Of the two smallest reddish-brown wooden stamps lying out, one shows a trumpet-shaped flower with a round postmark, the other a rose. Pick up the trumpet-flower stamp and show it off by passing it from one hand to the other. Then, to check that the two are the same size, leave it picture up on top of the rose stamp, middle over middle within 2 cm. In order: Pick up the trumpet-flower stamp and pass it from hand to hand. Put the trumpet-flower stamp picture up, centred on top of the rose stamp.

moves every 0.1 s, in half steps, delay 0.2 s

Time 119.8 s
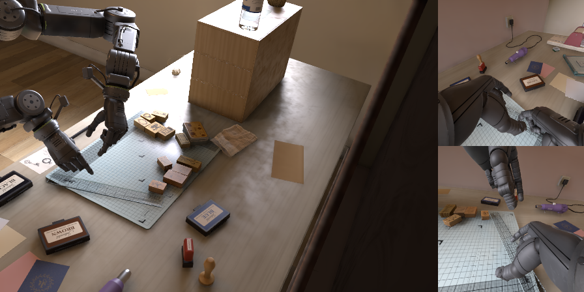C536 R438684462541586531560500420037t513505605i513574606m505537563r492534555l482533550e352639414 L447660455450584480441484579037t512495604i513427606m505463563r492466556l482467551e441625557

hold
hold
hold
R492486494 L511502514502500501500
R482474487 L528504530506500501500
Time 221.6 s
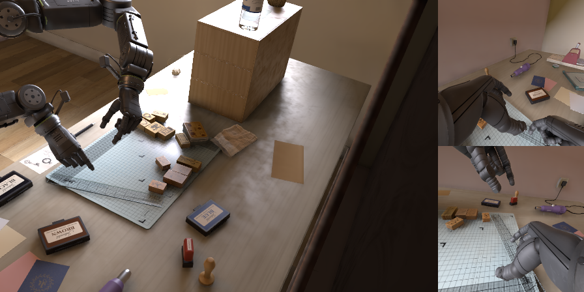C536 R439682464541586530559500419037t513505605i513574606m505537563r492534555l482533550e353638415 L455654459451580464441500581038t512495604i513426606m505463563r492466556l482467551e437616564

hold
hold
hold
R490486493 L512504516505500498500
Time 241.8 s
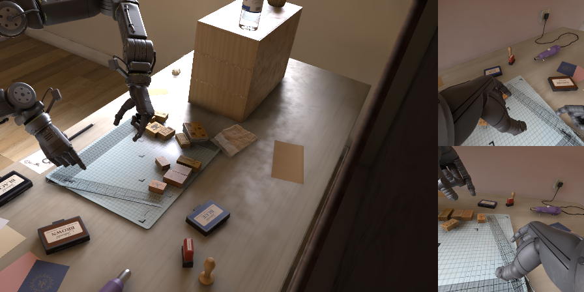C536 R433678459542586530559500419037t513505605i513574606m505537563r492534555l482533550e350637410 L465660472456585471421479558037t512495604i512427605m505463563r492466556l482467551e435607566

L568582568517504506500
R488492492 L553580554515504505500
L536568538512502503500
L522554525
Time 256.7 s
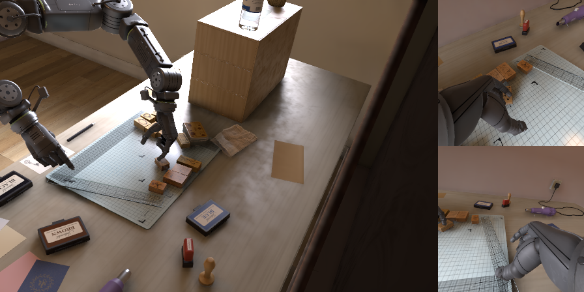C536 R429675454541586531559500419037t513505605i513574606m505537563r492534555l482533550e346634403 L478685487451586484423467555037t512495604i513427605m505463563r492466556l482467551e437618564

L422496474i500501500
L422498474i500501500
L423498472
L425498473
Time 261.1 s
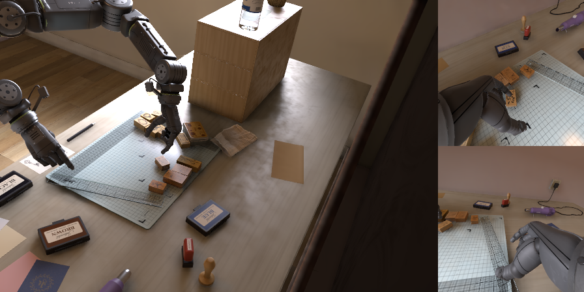C536 R429675454542586530559500419037t513505605i513574606m505537563r492534555l482533550e346634403 L481680488450585484424466556037t512495604i513426605m505463563r492466556l482467551e437617564

L497498501
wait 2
L497506501
L497516501
L497524501
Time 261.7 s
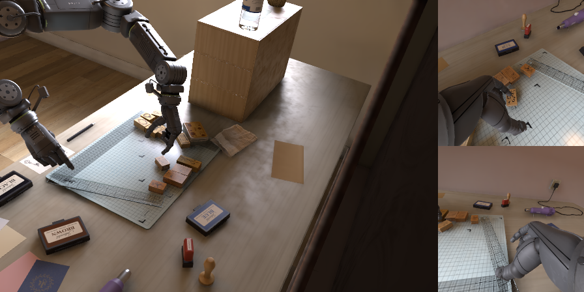C536 R429675454541586530559500419037t513505605i513574606m505537563r492534555l482533550e346634404 L481680489450585484424466555037t512495604i513426605m505463563r492466556l482467551e437618564

L496526498
L496524500
L497520501
L497512501500500500500
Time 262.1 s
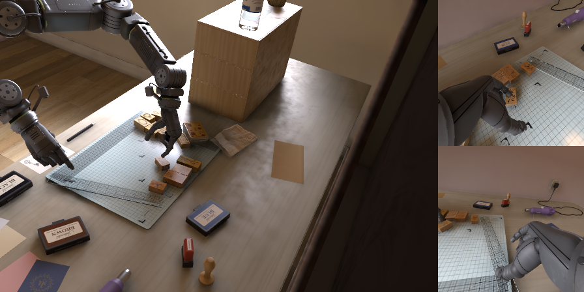C536 R429675454541586530559500419037t513505605i513574606m505537563r492534555l482533550e346634404 L481683489450585484424466555037t512495604i513426605m505463563r492466556l482467551e437619563

hold
L488504497
L478504495i499499500
L463504490
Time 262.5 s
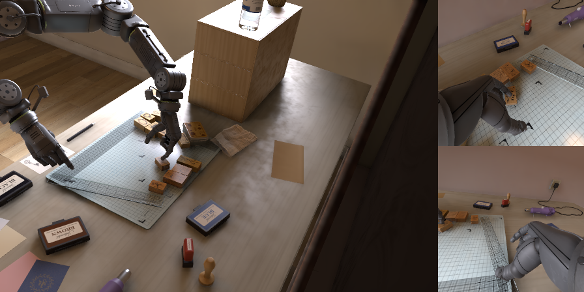C536 R428675454542586530559500419037t513505605i513574606m505537563r492534555l482533550e346634404 L481685488451585484424466555037t512495604i513427605m505463563r492466556l482467551e437620563

L452504485i499498500
L438504481
L429504477i500498500
L426502476
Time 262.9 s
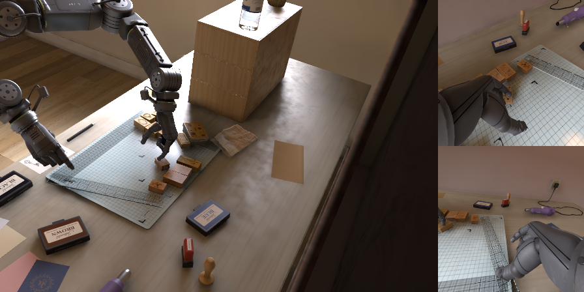C536 R429675454542586530559500419037t513505605i513574606m505537563r492534555l482533550e346634404 L478685487451586484423467555037t512495604i512427605m505463563r492466556l482467551e437618564

L422498474499500502500i501500500
L422496474i500501500
L422496474
L422498474
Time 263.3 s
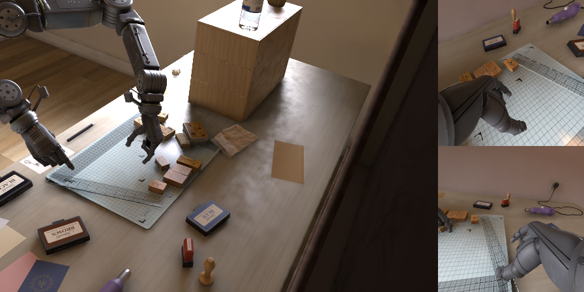C536 R429675454541586530559500419037t513505605i513574606m505537563r492534555l482533550e346634404 L467686483450585484424466555038t512495604i513426605m505463563r492466556l482467551e436615565

L422498474
L423498472
L425498473
L425498473
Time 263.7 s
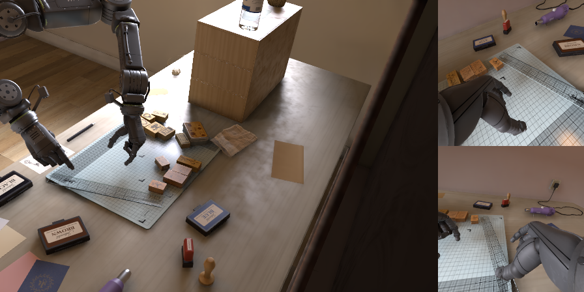C536 R429675454541586530559500419037t513505605i513574606m505537563r492534555l482533550e346634404 L456686479450585484424466555037t512495604i512426605m505463563r492466556l482467551e436613565

L425498473
L430498475
L439498479
L454498486
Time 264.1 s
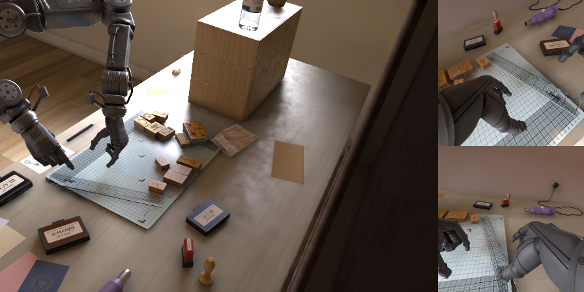C536 R429675454541586530559500419037t513505605i513574606m505537563r492534555l482533550e346634404 L444686475450585484424466555037t512495604i512426605m505463563r492466556l482467551e436615565

L467494490
L482476492
R499498502 L494452493498500499500
R509502510 L515422487493498497500
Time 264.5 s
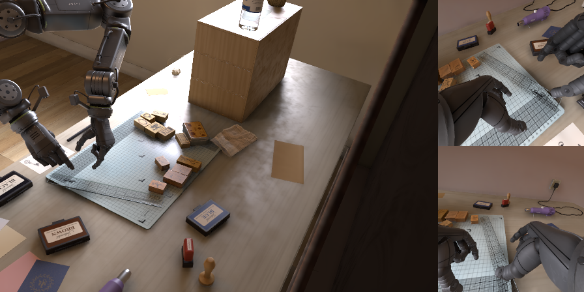C536 R429675454541586530559500419037t513505605i513574606m505537563r492534555l482533550e346634404 L436686472450585484424466555037t512495604i512426605m505463563r492466556l482467551e437618564

R521506522 L534398478484498493500
R538516539 L552388466478496490500
R550526549 L564388461474496489500
R550536549 L566398459474494489500
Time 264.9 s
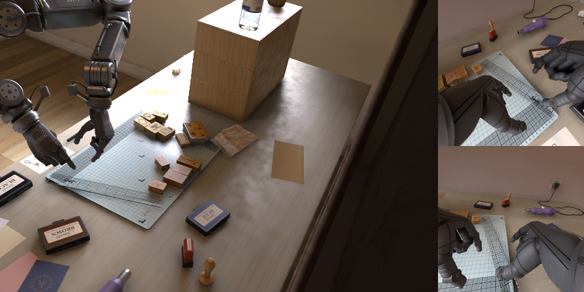C536 R430675455541586530559500419037t513505605i513574606m505537563r492534555l482533550e347634405 L438676470452585481423469556037t512495604i512426605m505463563r492466556l482467551e436614565

R542542543501498498500 L560412463476496489500
R528540530 L544430469482496492500
R516532518 L529448478487498494500
R507520510 L516466488
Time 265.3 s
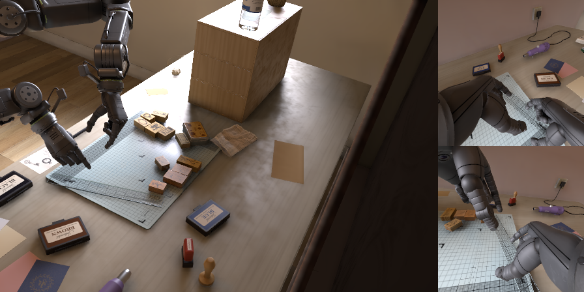C536 R438680463541586530559501419037t513505605i513574606m505537563r492534555l482533550e353636414 L448660463457585469420481557037t512495604i512426605m505463563r492466556l482467551e436612565

R502510505 L507482494
hold
hold
hold
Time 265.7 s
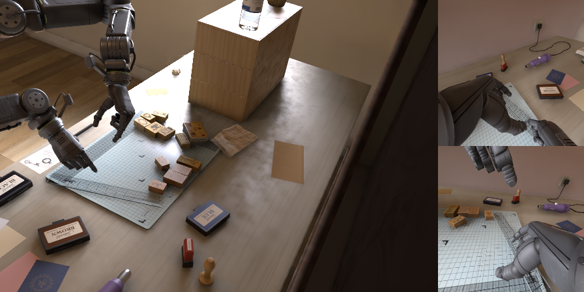C536 R440684465541586531559500419037t513505605i513574606m505537563r492534555l482533550e354639417 L453654461460584464419486557037t512495604i512426605m505463563r492466556l482467551e437614564

R490488493 L513504515502500501500
R482474487e490496483 L530510531505500502500
R467462472 L555522553511502505500
R453456459 L573534572515502507500e487470514
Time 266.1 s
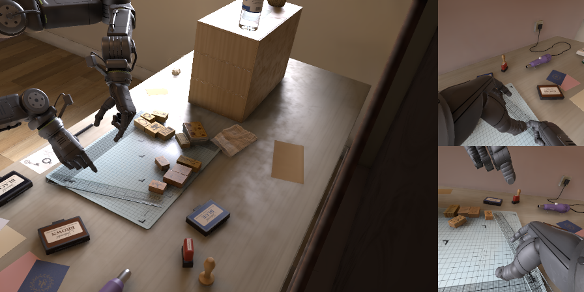C536 R440684465541586531559500420037t513505605i513574606m505537563r492534555l482533550e354639417 L454654461459584464419485557037t512495604i512426605m505463563r492466556l482467551e436614564

R449458453 L586546582516504507500e491484511
R450464456 L589556586516504507500e495498506
R460472462 L587568585517504506500
R468478473 L580578580517502506500
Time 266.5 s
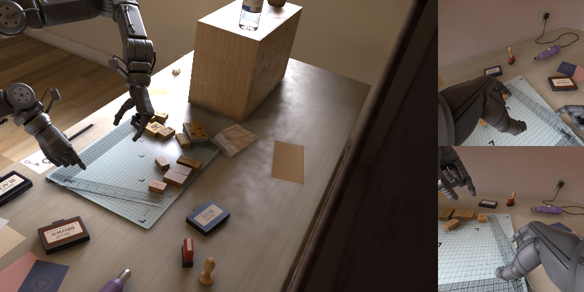C536 R433678459542585531559500419037t513505605i513574606m505537563r492534555l482533550e350637410 L465660472455585471421478557037t512495604i512426605m505463563r492466556l482467551e435609566

R480486482 L567582567517502506500
L553580554515502505500
L534568537514502504500
L522554525
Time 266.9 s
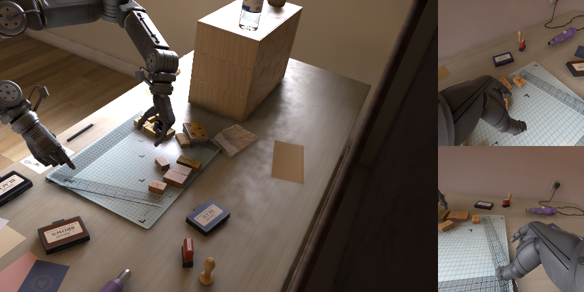C536 R429675454542585531559500419037t513505605i513574606m505537563r492534555l482533550e346635404 L477672484452585479423470556037t512495604i512426605m505463563r492466556l482467551e435612566

L510532513
hold
hold
hold
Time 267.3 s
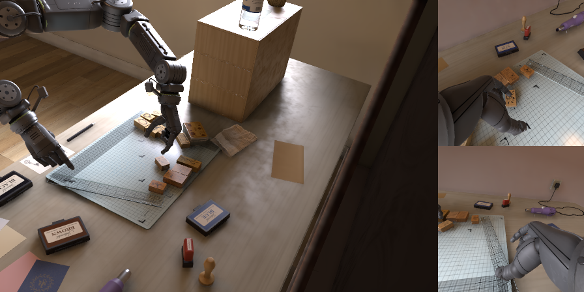C536 R429675454542586531559500420037t513505605i513574606m505537563r492534555l482533550e345635403 L481680488450585483424466555037t512495604i512426605m505463563r492466556l482467551e437617564

hold
L497508501
L497516501502502501500
L497524501
L497526501
